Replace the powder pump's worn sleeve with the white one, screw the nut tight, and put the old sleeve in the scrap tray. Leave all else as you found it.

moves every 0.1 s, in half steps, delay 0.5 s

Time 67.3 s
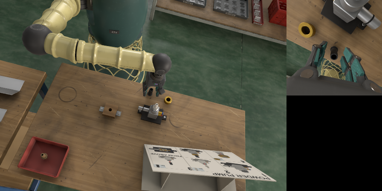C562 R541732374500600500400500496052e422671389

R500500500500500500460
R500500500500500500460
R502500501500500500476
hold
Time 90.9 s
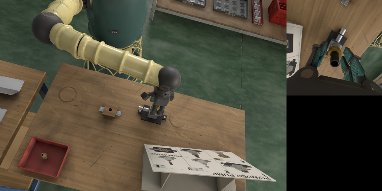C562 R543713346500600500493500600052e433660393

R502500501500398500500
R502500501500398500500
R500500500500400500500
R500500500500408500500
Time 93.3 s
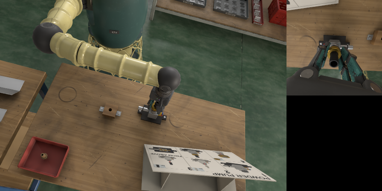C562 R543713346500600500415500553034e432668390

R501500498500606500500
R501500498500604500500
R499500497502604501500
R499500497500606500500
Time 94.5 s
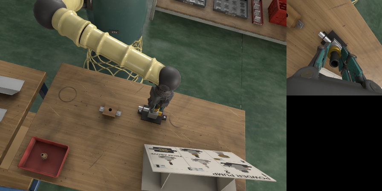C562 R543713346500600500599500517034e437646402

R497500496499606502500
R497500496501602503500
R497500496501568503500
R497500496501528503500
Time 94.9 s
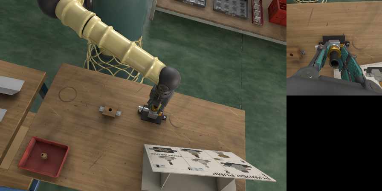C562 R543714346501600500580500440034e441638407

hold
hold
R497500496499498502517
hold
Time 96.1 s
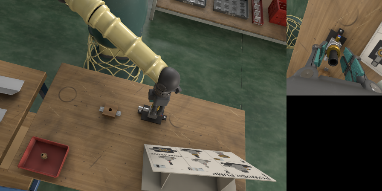C562 R543714346500600500501500400052e449628416

R498500499500396500500
R500500500500396500500
R502500501500396500500
R502500501500394500500
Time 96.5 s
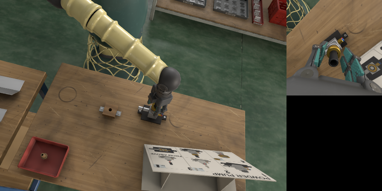C562 R543714346500600500548500413052e445633412

R502502501500394500500
R500502500500396500500
R500500500500396500500
R499500502500396500500
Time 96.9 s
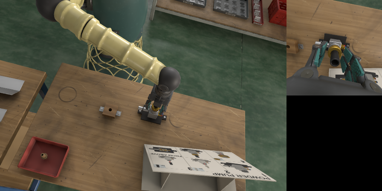C562 R543714346500600500597500474052e439642404

R501500503500396500500
R502500501500394500500
R500500500500394500500
R500500500500396500500
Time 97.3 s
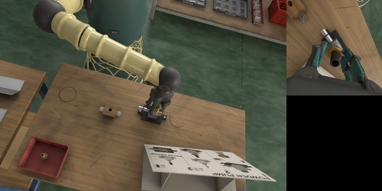C562 R543714346500600500585500552052e435651399

R500500500500396500500
R502502501500394500500
R500500500500394500500
R500500500500396500500
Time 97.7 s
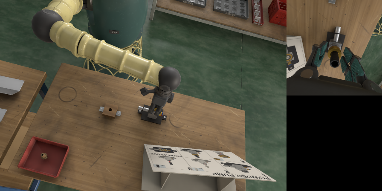C562 R543714346500600500521500598052e433658394

R500500500500396500500
R502500501500398500500
R502500501500398500500
R501500503500400500500
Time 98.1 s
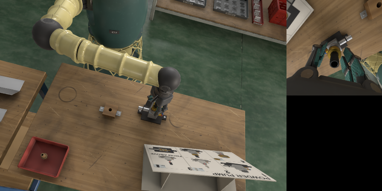C562 R543714346500600500444500583052e432666391

R500500500500400500500
R500500500499426502500
R502500501500468500500
hold
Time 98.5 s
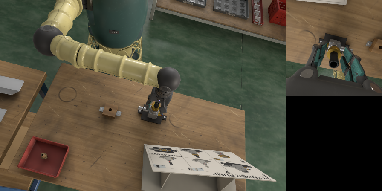C562 R543714346500600500402500518052e432672389

R498500499500500500460
R498500499498502499460
R500500500500502500460
R500500500499500502465
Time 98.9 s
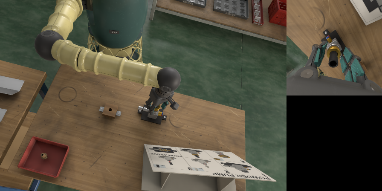C562 R543714346500600500413500451052e432676387

hold
R500500500500526500500
R498500499500568500500
R498500499500594500500
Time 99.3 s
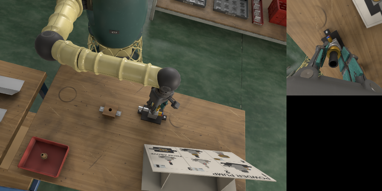C562 R543714346500600500414500449035e432676387

R500500500500600500500
R500500500500602500500
R500500500500604500500
R500500500500606500500
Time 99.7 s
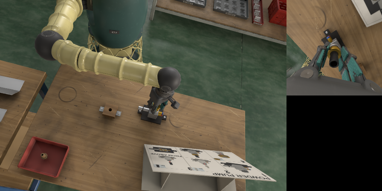C562 R543714346500600500410500456034e432676387

R500500500502604501500
R500500500502606501500
R501500498502606501500
R501500498502604501500
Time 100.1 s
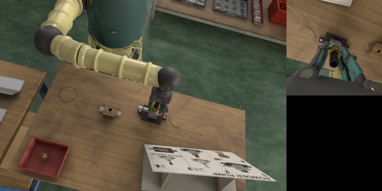C562 R543714346500600500404500528034e432670389

R501500498502604501500
R499500497502606501500
R499500497502606501500
R499500497502606501500
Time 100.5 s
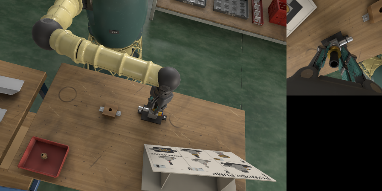C562 R543714346501600500453501589034e432664392

R499500497502606501500
R499500497500606500500
R499500497500604500500
R499500497500606500500
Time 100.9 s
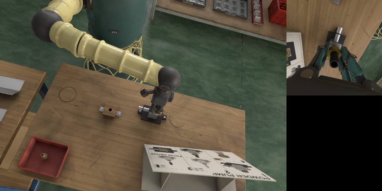C562 R543714346501600500532500595034e433657395

R499500497499606502500
R499500497499604502500
R497500496499604502500
R497500496499606502500
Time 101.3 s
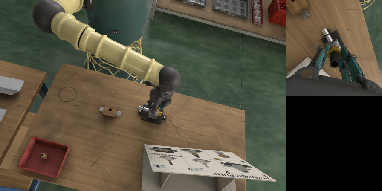C562 R543714346500600500590500543034e435649399

R497500496499606502500
R497500496501606503500
R497500496501606503500
R497500496501584503500
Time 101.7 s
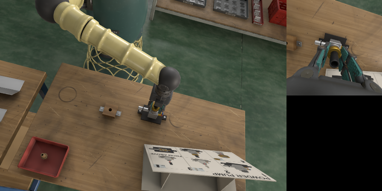C562 R543714346501600500594499465034e439641405

R497500496501542503500
hold
hold
R497500496499500502517
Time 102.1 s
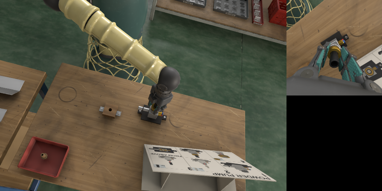C562 R543714346501600500539500408034e445633412

hold
hold
hold
hold
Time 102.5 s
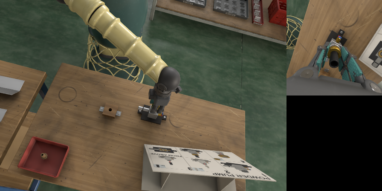C562 R543714346501600500501500400034e448629416

hold
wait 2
R504500502500494500500
R502500501500458500500
R500500500500418500500
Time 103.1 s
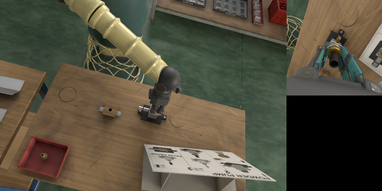C562 R543714346501600500500500400039e449629416

R500500500500398500500
R500500500500396500500
R499500502500396500500
R499500502500396500500
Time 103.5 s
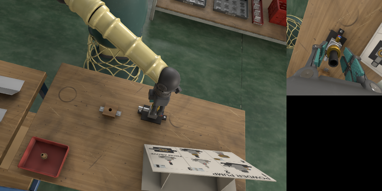C562 R543714346500600500502500400051e449629415

R500500500500394500500
R500500500500394500500e483534474
R500502500500394500500
R502500501500396500500
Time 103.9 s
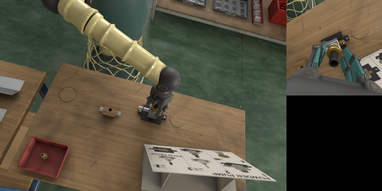C562 R543714346500600500567500426051e442637408

R500500500500396500500
R500500500500394500500
R499500502500396500500
R502502501500396500500
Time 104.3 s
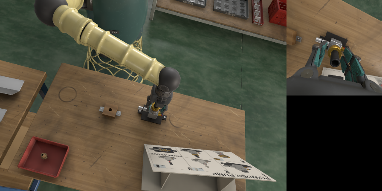C562 R543714346500600500600500497051e437645402

R502500501500396500500
R500500500500394500500
R500500500500394500500
R500500500500396500500
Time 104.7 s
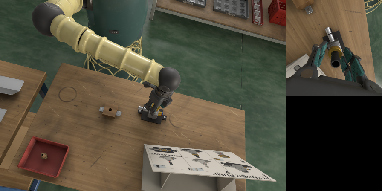C562 R543714346500600500571500570051e434653397

R502500501500396500500
R501500503500396500500
R502500501500394500500
R500500500500394500500
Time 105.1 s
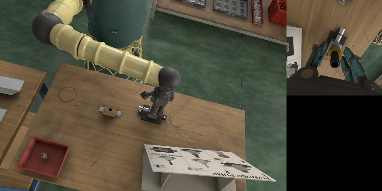C562 R543714346500600500499500600051e433661393

R500502500500398500500
R500500500500400500500
R500500500500400500500
R502500501500402500500
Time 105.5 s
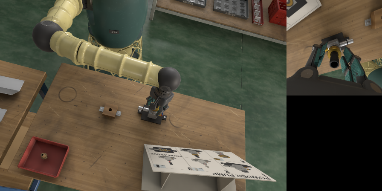C562 R543714346500600500428500569051e432667390

R501500503500430500500
R500500500498470499500
hold
R500500500500502500460
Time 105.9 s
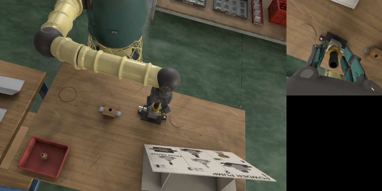C562 R543714346500600500400500497051e432673388

R502500501500502500460
R502500501499500502460
R500500500499500502490
R500500500500502500490
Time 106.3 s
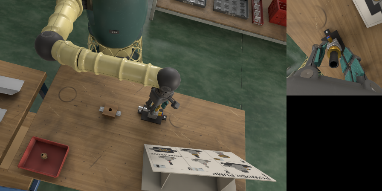C562 R543714346500600500414500448051e432676387

R500500500500532500490
R498500499500574500500
R498500499500596500500
R500500500500602500500
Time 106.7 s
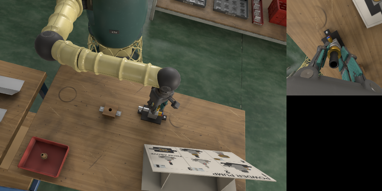C562 R543714346500600500414500449035e432676387

R500500500500604500500
R500500500500604500500
R500500500502602501500
R500500500502604501500
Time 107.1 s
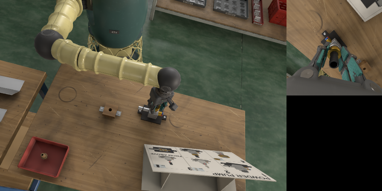C562 R543714346500600500403500474034e432674388

R500500500500604500500
R500500500500604500500
R501500498502602501500
R501500498502602501500
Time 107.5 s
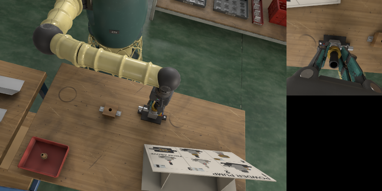C562 R543714346500600500413500550034e432669390

R501500498502602501500
R501500498502602501500
R501500498500604500500
R499500497500604500500
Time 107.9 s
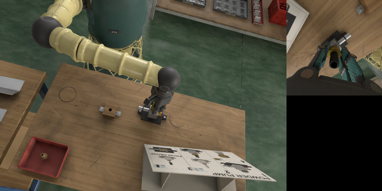C562 R543714346501600500475500597034e432662392

R499500497500604500500
R499500497500602500500
R500500496500602500500
R500500496500604500500
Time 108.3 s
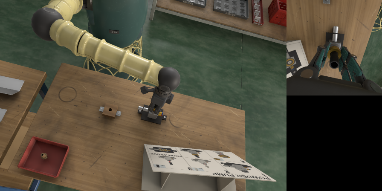C562 R543714346500600500550500586034e434655396

R499500497499604502500
R497500496499604502500
R497500496499604502500
R497500496499602502500
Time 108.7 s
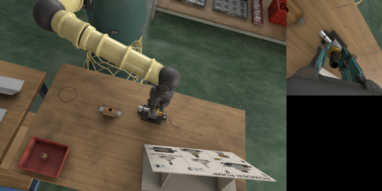C562 R543714346500600500597500525034e436647400

R497500496499596502500
R497500496501588503500
R497500496501576503500
R497500496499564502500
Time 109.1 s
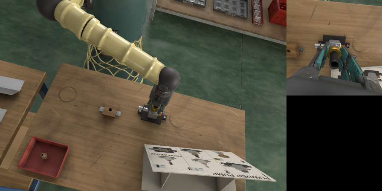C562 R543714346501600500586499448034e440639406

R497500496499542502500
R497500496499520502500
hold
hold
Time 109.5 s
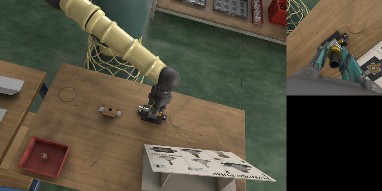C562 R543714346501600500530500405035e445632412

R497500496499504502517
hold
hold
hold
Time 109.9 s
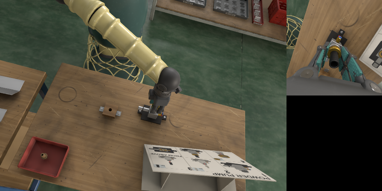C562 R543714346500600500501500400035e449629415

R502494501
R504476502
R504454502
R502430501
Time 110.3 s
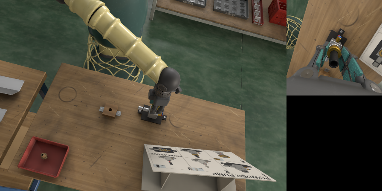C562 R543714346500600500500500400047e449629415

R500414500
R498406499
R499410502
R500424500
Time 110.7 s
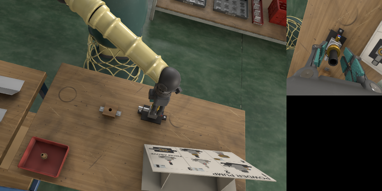C562 R543712346500600500499500400052e449628416

R502438501
R502458501
R500476500
R500490500
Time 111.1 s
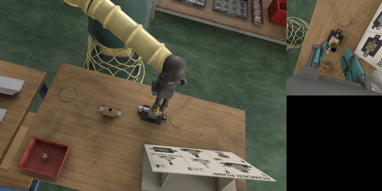C562 R543694346500600500499500400052e449624420

hold
R500500500
hold
hold
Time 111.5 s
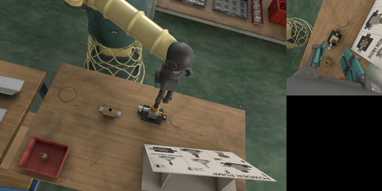C562 R543680346500600500499500400052e450622423

hold
hold
hold
hold
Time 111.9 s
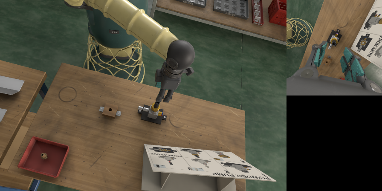C562 R543679346500600500499500400052e451622423

hold
hold
hold
hold
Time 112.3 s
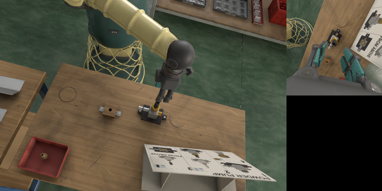C562 R543679346500600500499500400052e451622423

hold
hold
hold
hold
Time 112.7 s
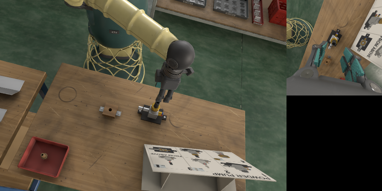C562 R543679346500600500499500400052e451622423

done
